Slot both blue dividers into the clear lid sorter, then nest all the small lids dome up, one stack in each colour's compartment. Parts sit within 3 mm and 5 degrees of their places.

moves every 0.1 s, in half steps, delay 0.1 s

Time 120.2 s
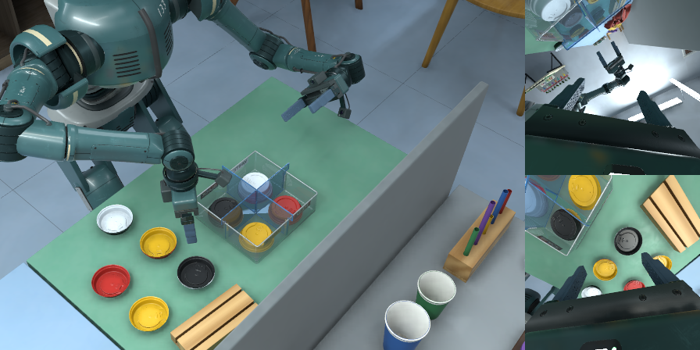C548 R467788472507600502517501402099e392713460 L529771540435500424554429454094e514798631

R382524448501488496500e361576507
R385542452501488496500
R394562457501488496500
R406574460501488498500
R423572466501492498500
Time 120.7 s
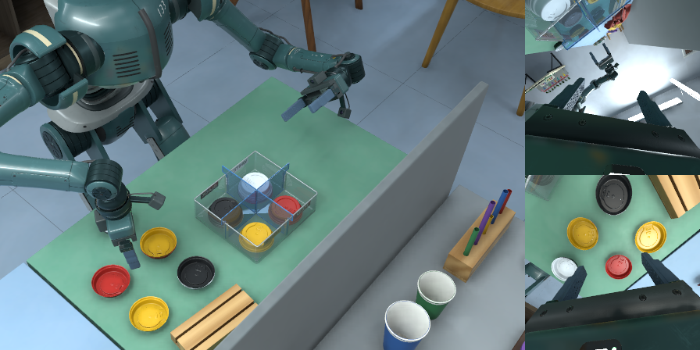C548 R438795460512599504529501404099e358731463 L529771540435500424554429454094e514798631

R442558477500494500500
R470534488
hold
hold
hold
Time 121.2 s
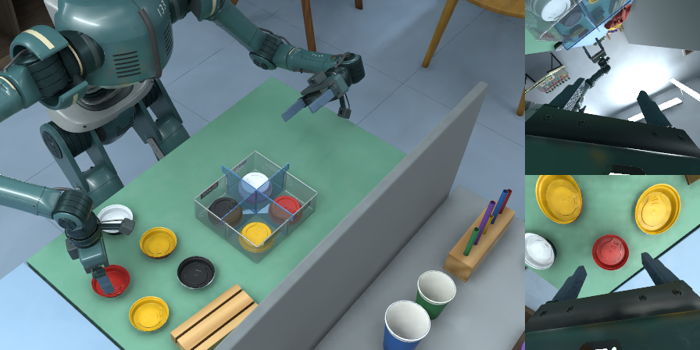C548 R426807455513599505534500406099e348738468 L529771540435500424554429454094e514798631

hold
R501514503501500498497
R502528507
R501544509500500500500
R504550508
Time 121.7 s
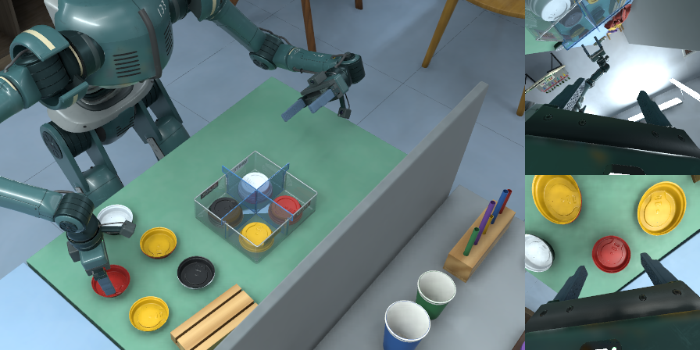C548 R426811456513599505534500406096e348738468 L529771540435500424554429454094e514798631

R505550504
R506542502e513510492 Le501500498
R504524501
R502510501
R503500499498500499500
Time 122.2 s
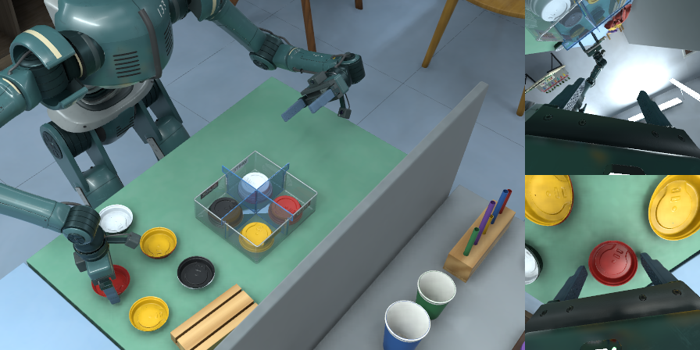C548 R427821457513599505534501406096e351739466 L529771540435500424554429454094e514798630

hold
R500500500
R498500499500500500486
hold
R500500500
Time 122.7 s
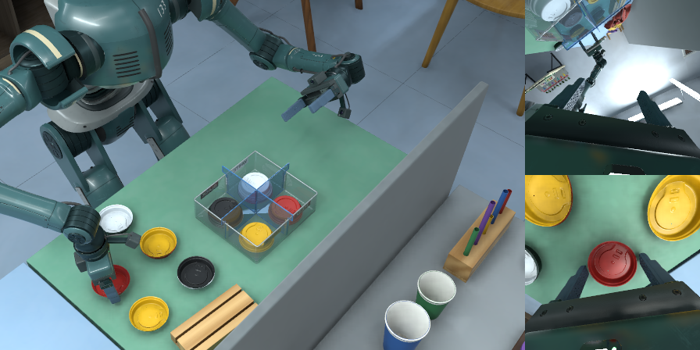C548 R427821456513599505533500406087e351739466 L529771540435500424554429454094e514798630

hold
R500500500500500500497
hold
R500500500
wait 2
R501470503
R510440508505500497500
R545426523519502487500
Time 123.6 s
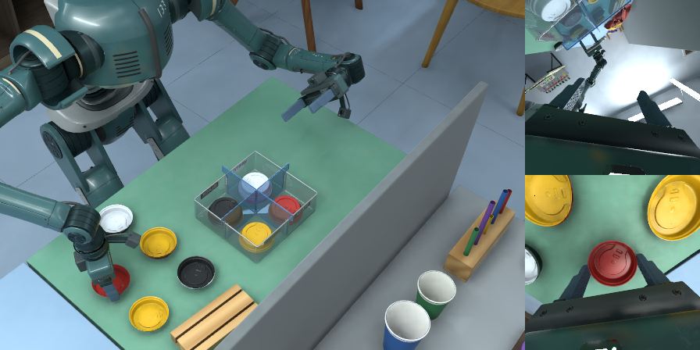C548 R427819457513599505533500406082e351739466 L529771540435500424554429454094e514798630

R580430543533506477500
R606440556543506472500
R615448561546506469500
R620452565549508468500
R618452564549508466500
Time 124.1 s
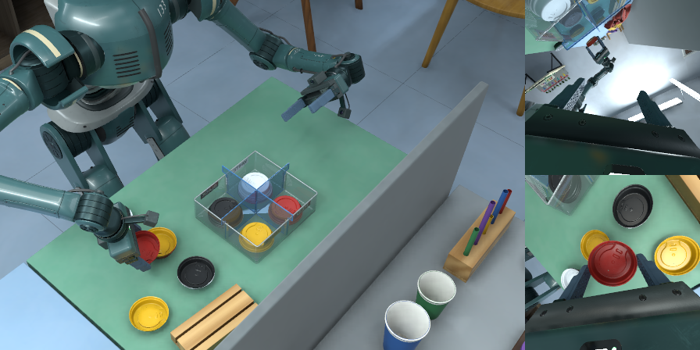C548 R447802467531590531532521408082e358737463 L529771540435500424554429454094e514798630

R618452562549508466500e564508479
R617452560549508466500e568512480 L499500497500500500497
R617450560549508468500 L495500477
R615448559549508466500 L490498454
R614448557549508466500 L484498427
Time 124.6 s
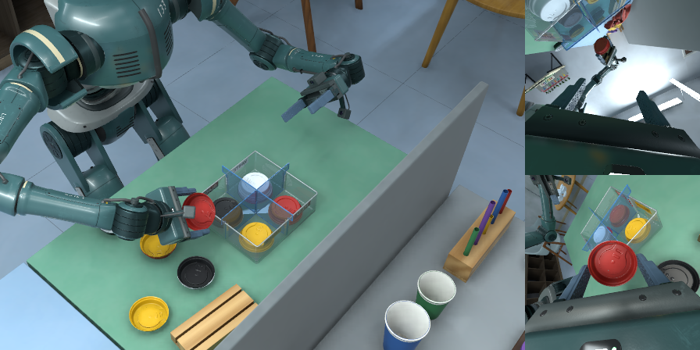C548 R478789484556556561536550421082e375739457 L529771538435500424554429454091e514798629

R615448555551508466500 L478498408
R615448555549510468500 L477498398
R609450553549510468500 L478498400
R591458543541508471500 L481498418e495494431
R572468532532506479500 L485498438e494496448
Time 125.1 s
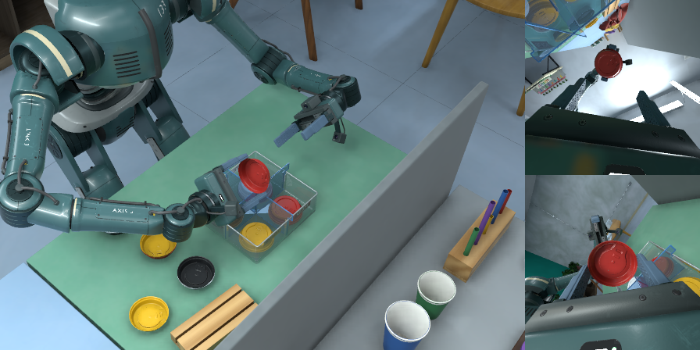C548 R507775498570508571548568445082e395757458 L524770515435500424554429454091e515797613

R541482518519504487500 L492498468
R515494507 L497500489
hold
hold
hold
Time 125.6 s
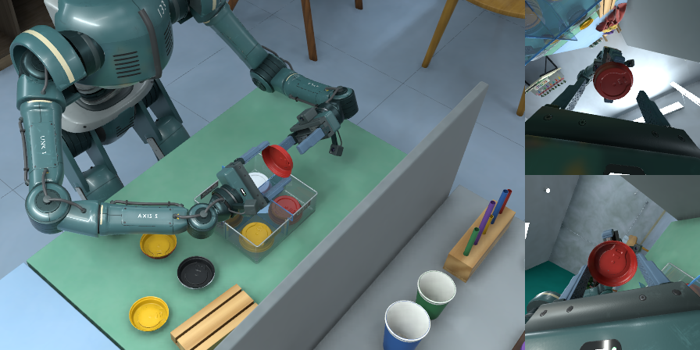C548 R517771502572490569554571455082e403765462 L522770507435500424554429454091e514796605

hold
L491498489
L480498477
L473496468
L475498468
L484498478
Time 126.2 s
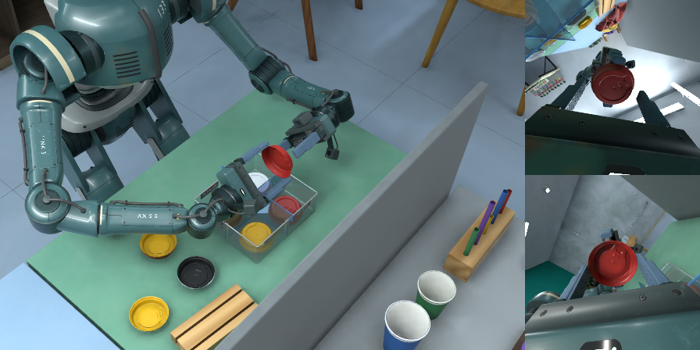C548 R517771502572490569554571454082e403765461 L518770503435500424554429454091e513797603

L492500491
hold
L500500500
hold
L500500500500500500490
hold
L500500500
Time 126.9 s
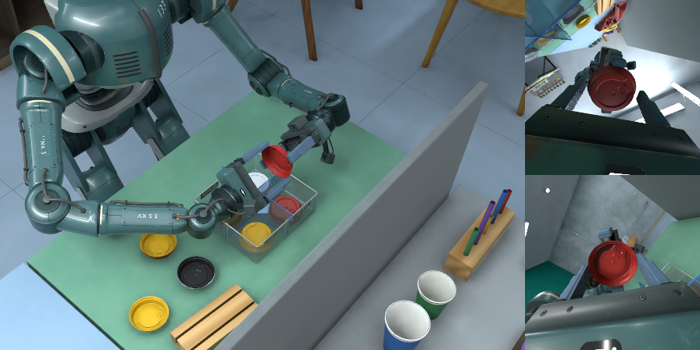C548 R517771502572490569554571454082e403765461 L516770500435500424554429454091e513796601

hold
hold
L500500500500500500497
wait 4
R500500500500500500512
hold
hold
hold
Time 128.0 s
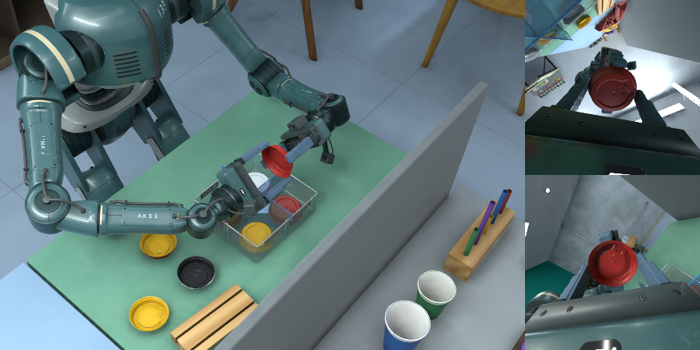C548 R517771502572490569554571454082e403765462 L516770500435500424554429454082e513796601

hold
hold
hold
hold
R489502490497500501500 L506504506506500496500
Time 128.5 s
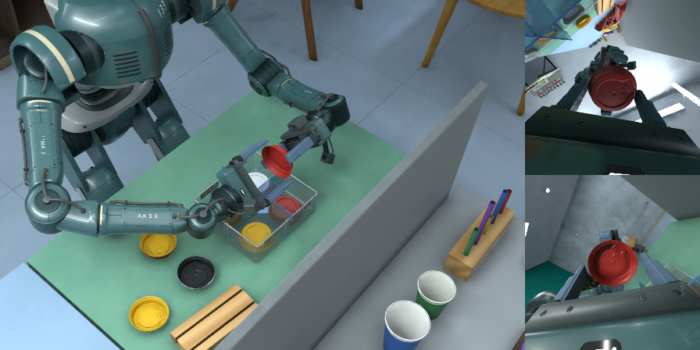C548 R517771502572490569554571454094e403765462 L516770500435500424554429454082e513796601

R468502470497500503500e468482489 L517512518515500488500
R442512464490498511504e447460481 L520522523525502477500
R420526474477494526500 L512532515536502468500
R410538487467494537500 L504536506542502461500
R408542499461492542500 L503538503543502459500
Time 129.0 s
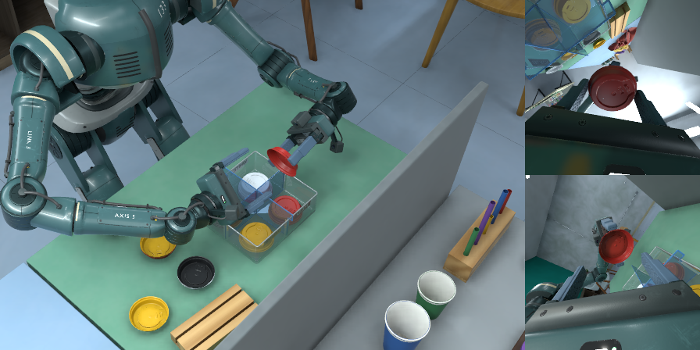C548 R503775496570507571546571447098e394758458 L519775504437528427541432439082e519791604

R411544507460492544500 L503540503543504459500
R411544507460492546500 L507540504545504460500
R410542504460492546500 L507538504544502462500
R408542503460492544500 L506534506542502461500
R408542503460492546500 L506534506543502459500
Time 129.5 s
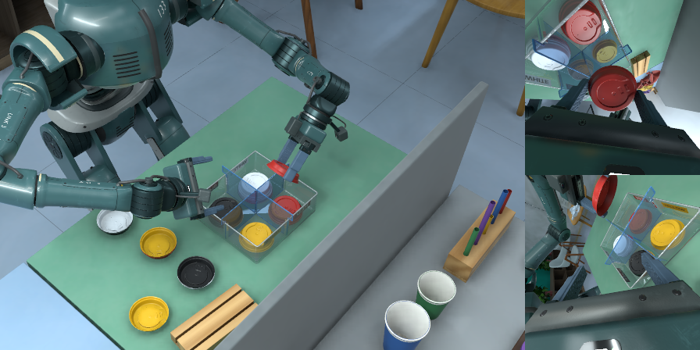C548 R480786497554556563524562425098e379737457 L521785505454573449517451415082e528778600

R406540503460492546500e485444508 L508532507543502459500e503456453
R407538501460492546500e489458507 L510532508543502459500e496460448
R405538500460492546500e494474504 L508530509543504459500
R405538500462492546500e504488501 L508528507542504461500
R405534500462492544500e511492499 L508524507539502464500e493446451
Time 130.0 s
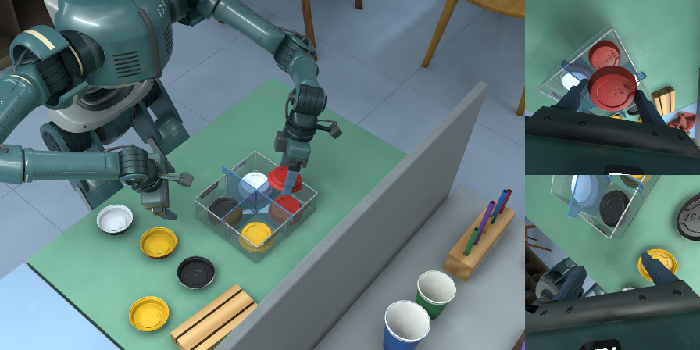C548 R455796498521590539509538408098e374726459 L523793507485598484503484401082e529766588

R405532500460492544500e518498497 L506516506527500475500e499450466
R405530500460492546500e529498495 L505506504513500487500
R411528500463494542500e540496494
R420524499467494537500e544504495
R441516500476496528500e532512494
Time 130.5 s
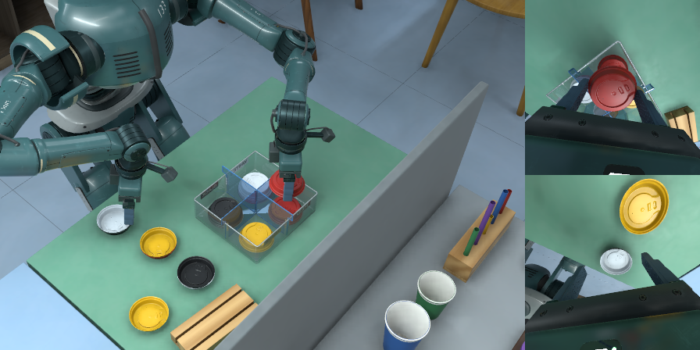C548 R431804498483598506507507400098e379725458 L524796508500600500502500400082e528758581

R472508501
R494502500497498503500
hold
hold
R499506502502500501497 L502510501500502500500
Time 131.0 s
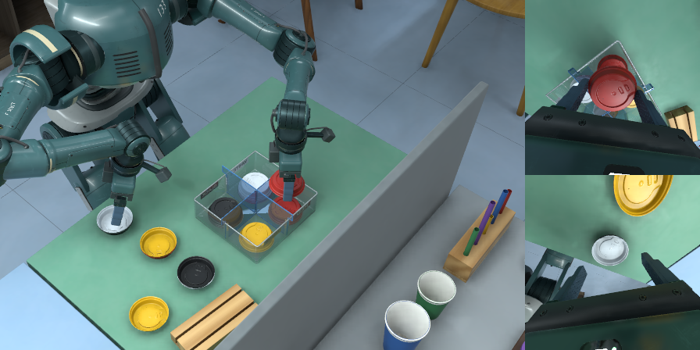C548 R426805498475597497508500400098e383727457 L524796508500600500502500400082e528758581

R497512503 L504522501501504498500
R494516504 L502542501
R491520503 L500558500
R487534502e496528499 L500572500
R485546501e492542497 L500572500
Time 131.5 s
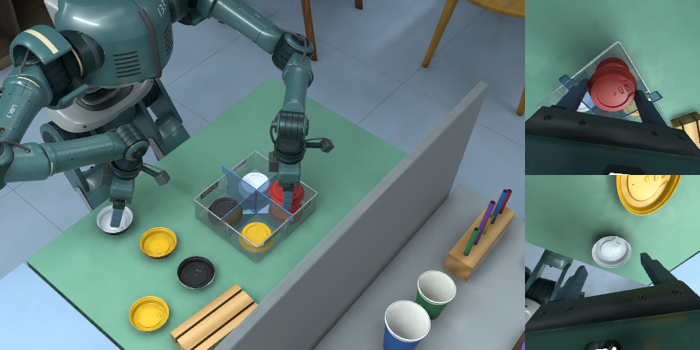C548 R424809498474597498508500400095e383728457 L525806508501600500500500400082e527761582

R487548500 L499564502
R490540499 L500550500
R494524498 L500534500
R496510499 L498518499
hold
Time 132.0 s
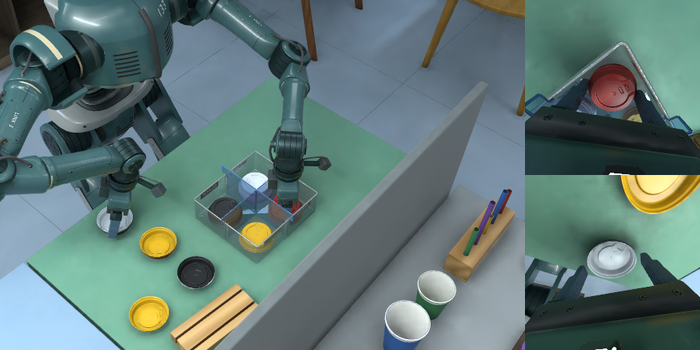C548 R422819498474597498508501400095e382736456 L525819508501600500500500400082e525767583

L500502500
R500500500500500500486 L500500500500500500503
hold
hold
hold
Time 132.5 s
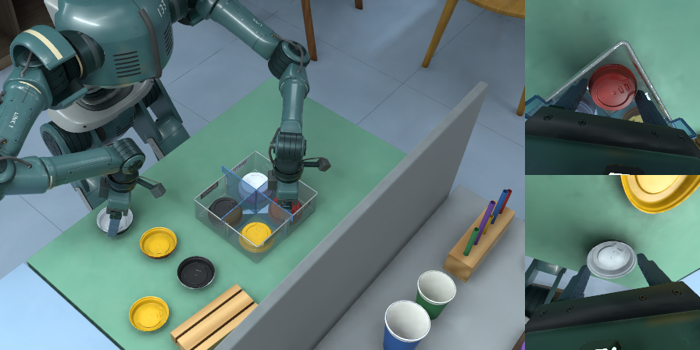C548 R422819498474597498508501400083e382736456 L525820508501600500500500400085e525768583

R500500500500500500497
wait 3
R502476501 L500470500
R508450503503500499500 L500440500
R532434504511500491500 L503410499
R561432506523500480500 L502398501499500502506
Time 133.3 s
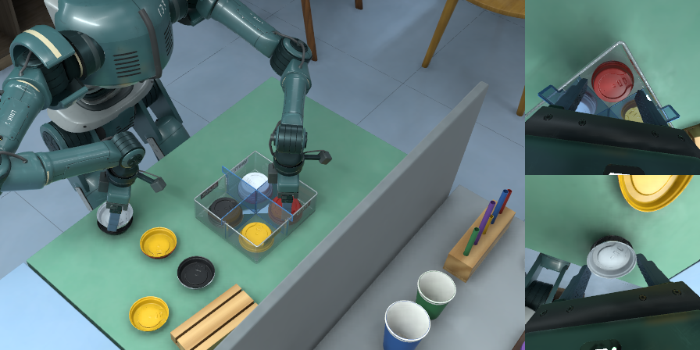C548 R423812499475597500508502400082e381734457 L524812508501600500500500400085e526765583

R587442505532500473500 L498400499491498510500
R601456508538500468500 L494414500481498519500e518486523
R606464510538500466500 L492440499469498530500e518514540
R608462510539500464500 L492462499462498538500
R608460510541500465500 L490474499457498541500
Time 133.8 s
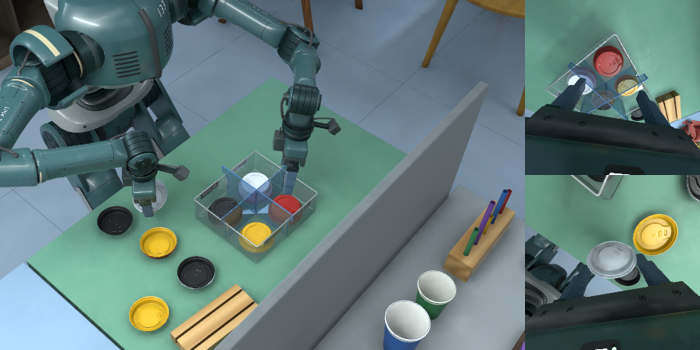C548 R447799500500596529512529405082e378731457 L523790508485598483502484401091e531759587

R606462510541500465500e525512496 L490474499457498541500
R607460508539500464500 L490474499457496541500
R607458508539500464500 L491472501457496541500
R604458509541500465500 L491470501457498541500
R603458507541502465500 L491468501457498541500
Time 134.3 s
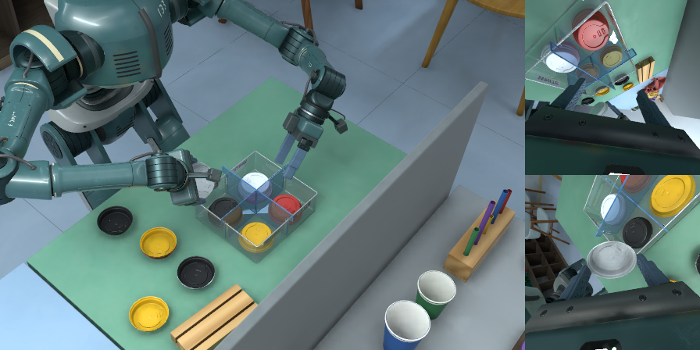C548 R475788503527575561526555421082e386736456 L521783508454573448517450415091e532771603

R603456507539502464500 L493468502457498541500
R601454506539500464500 L494468504457498541500
R601454506539500464500 L496466505457498541500
R598456503538500466500 L494466506457498541500
R582462502533502471500 L496468507460498537500
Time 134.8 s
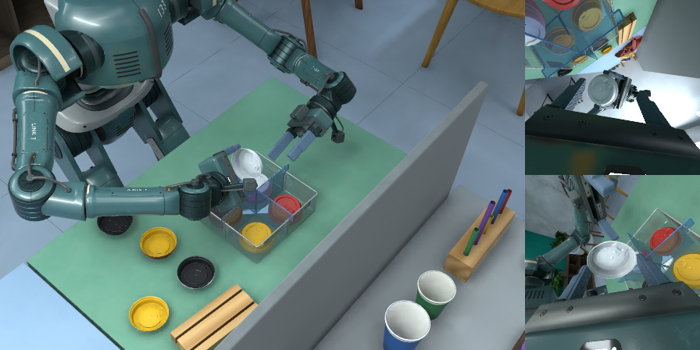C548 R502777504545537581545569443082e401749457 L519774509437527427540431439091e526785612

R562472504526502479500 L498474506466498533500
R533484502515500488500 L499484504479498520500
R512494502506500496500 L499494502
hold
hold
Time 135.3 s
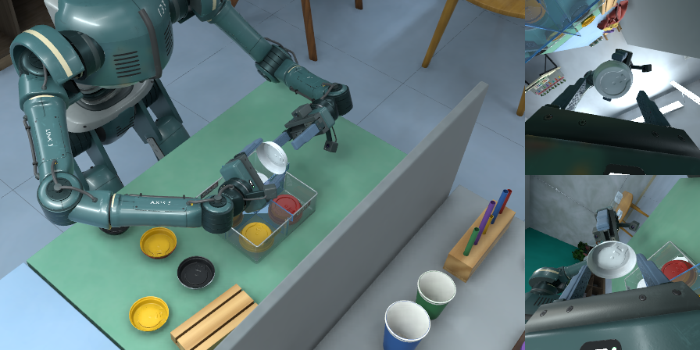C548 R513772505549518586554571454082e411757461 L519770510435500424554429454091e518795613

hold
hold
L488500485501500498500
L479500474
L473500466503500499500
L475500468503500497500e494502475
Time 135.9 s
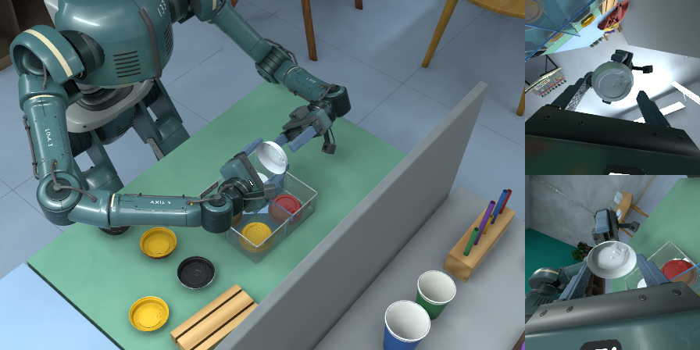C548 R513772505549518585554571454082e411757461 L517770507435500424554429454091e518795611

L482500479
L492500491
hold
hold
L500500500500500500490
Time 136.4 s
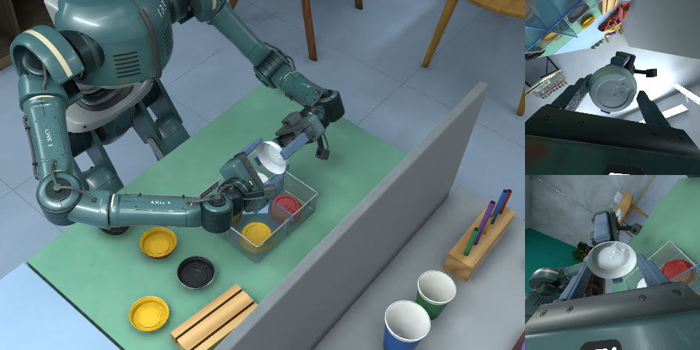C548 R513772505549518585554571454082e411757461 L513770503435502424553429453091e517795608

hold
hold
L500500500500500500497
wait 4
R500500500500500500512
hold
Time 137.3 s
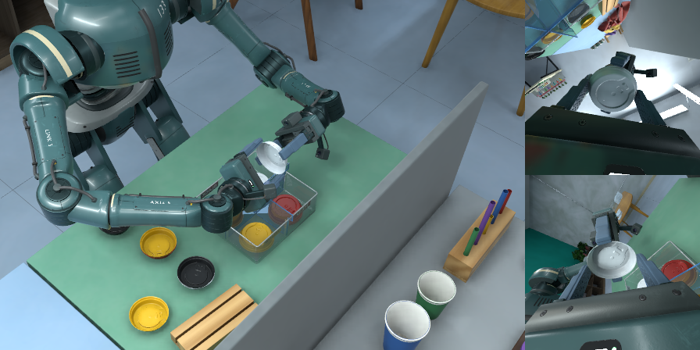C548 R513772505549518585554571454083e411757461 L513770503435502424553429453082e517795608

hold
hold
R489502488e491490495 L504504508506500496500
R468504468497500501500e472484489 L511512525515502488500
R441514462488500511504e449478483 L508522532524502478500
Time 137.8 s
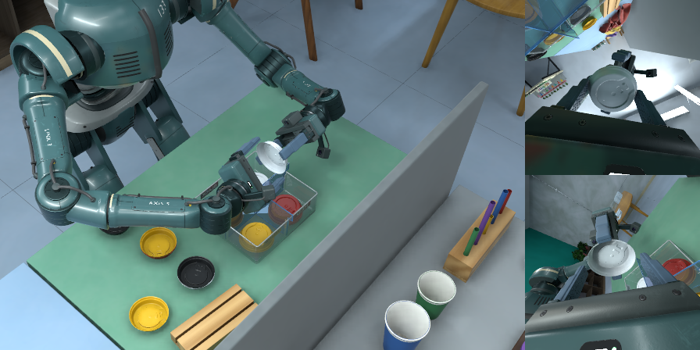C548 R511772503549519585553571454094e411757461 L513770504435506424551429451082e517794608

R416532472473498525500e433462480 L497532528533502469500
R401544486463496534500 L486536523540502461500
R400550496458498539500 L484538522543504459500
R403552502457498541500 L486538523543502459500
R404552504456496542500 L488538523543502459500
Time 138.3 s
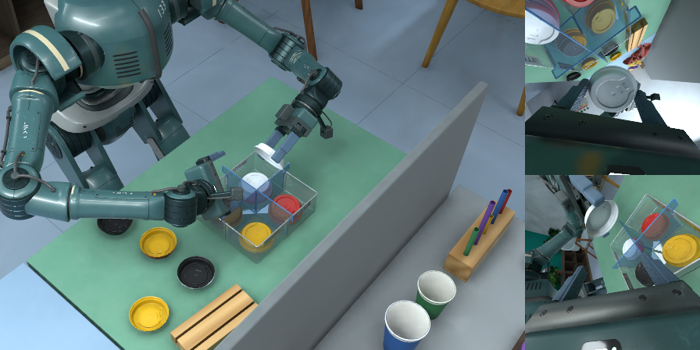C548 R488782498539552576537567435098e394746456 L512779511442548434529437428082e526785614

R405552502456496542500 L487536525543502459500
R403550502455498542500 L487534525542504461500
R401548501456498542500 L487532525542504461500
R401546501456496542500e493464502 L487532525545502460500
R401544499456496542500 L489530526543502459500e503464446
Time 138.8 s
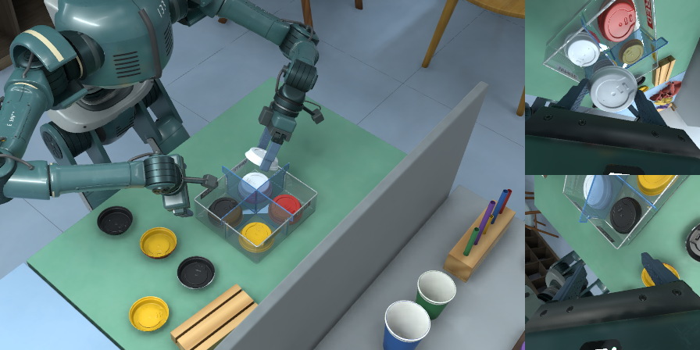C548 R463795499511587549517547413098e385736456 L509788517466586462509463408082e533773608

R401542499457498541500 L489530526543502459500e500466443
R401542499457498541500 L489528526542504463500e503452446
R401538499456498542500 L492522525537502466500e504436451
R407536501458496539500 L496516520528502473500e502446463
R418530500463498534500 Le500472481
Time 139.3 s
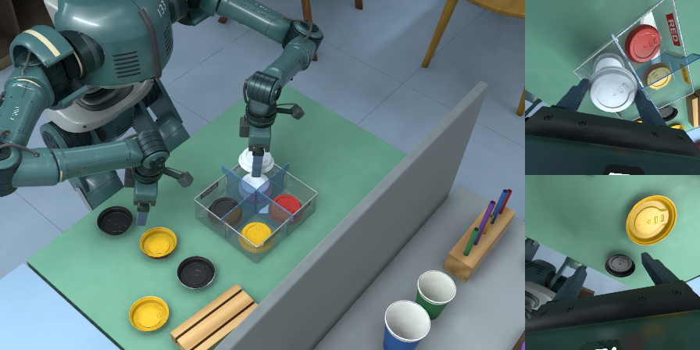C548 R437805499476596512508514401098e387730456 L506795524498600497501497400082e534760594

R443520500475498525500
R473510499 L500500500500500500500
hold
hold
hold
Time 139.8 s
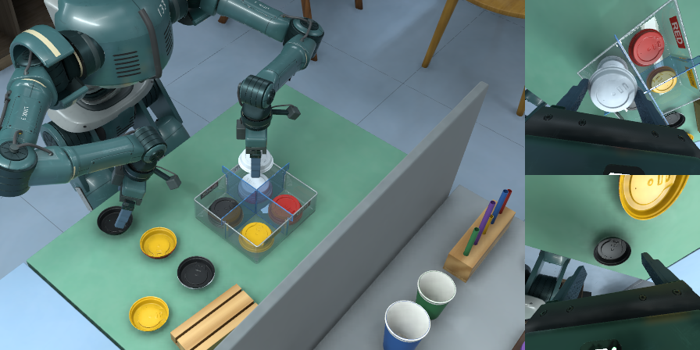C548 R427809498463593497508500400098e394730456 L506796524501600500500500400082e534757592

R500504500500500500497 L500510500
R496510501 L502522501499500502500e504498508
R492514499 L501540503e505496510
R492518499 L500554500e502504507
R488530498 L498566499e496522505
